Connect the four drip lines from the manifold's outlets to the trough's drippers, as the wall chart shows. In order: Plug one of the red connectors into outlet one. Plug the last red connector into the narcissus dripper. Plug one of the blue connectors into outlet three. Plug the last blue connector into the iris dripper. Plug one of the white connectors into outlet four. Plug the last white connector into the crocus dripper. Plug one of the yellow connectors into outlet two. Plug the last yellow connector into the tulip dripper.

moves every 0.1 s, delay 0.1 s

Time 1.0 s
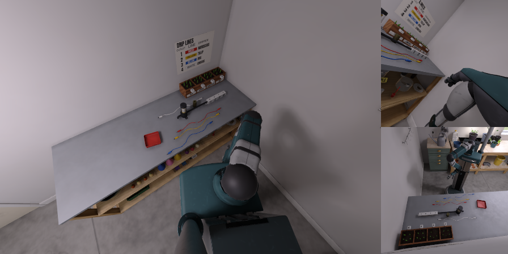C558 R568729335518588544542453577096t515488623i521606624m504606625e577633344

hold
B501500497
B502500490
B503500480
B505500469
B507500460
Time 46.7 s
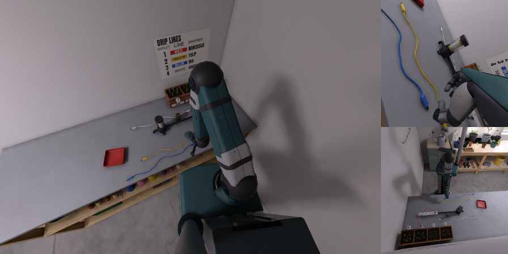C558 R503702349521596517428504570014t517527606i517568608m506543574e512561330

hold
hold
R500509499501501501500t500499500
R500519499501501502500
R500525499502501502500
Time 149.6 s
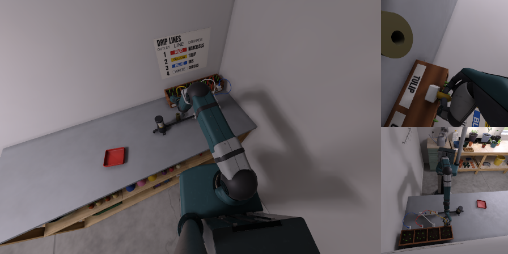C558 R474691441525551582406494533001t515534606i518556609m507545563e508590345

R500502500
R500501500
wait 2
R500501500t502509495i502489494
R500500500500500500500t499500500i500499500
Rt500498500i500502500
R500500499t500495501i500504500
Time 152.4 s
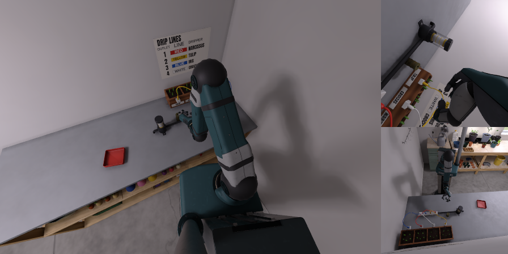C558 R497666383523528593403500524014t517527606i517567608m507543574e513559329

R503501498503500499500
hold
R501500500
hold
hold
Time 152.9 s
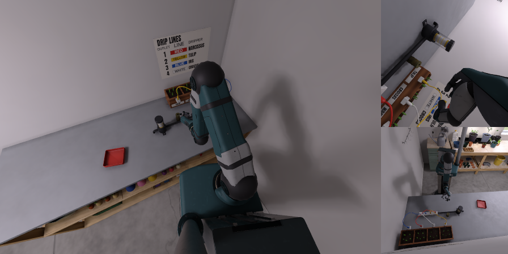C558 R499666382523523595403500524014t517527606i517567608m507543574e513562331

hold
hold
hold
hold
hold
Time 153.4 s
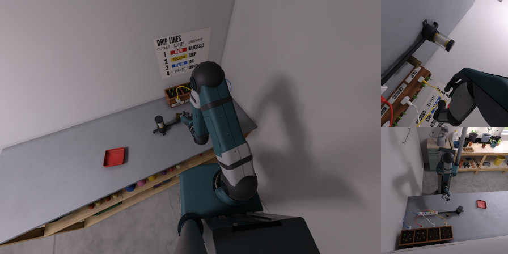C558 R499666382523523595403500524014t517527606i517567608m507543574e513562331

hold
hold
hold
hold
hold
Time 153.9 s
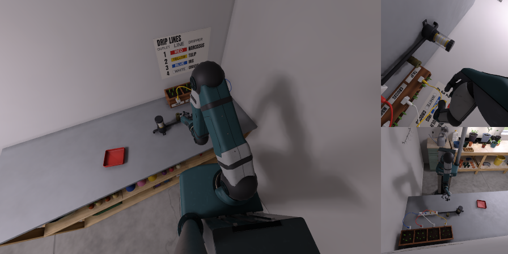C558 R499666382523523595403500524014t517527606i517567608m507543574e513562331

done
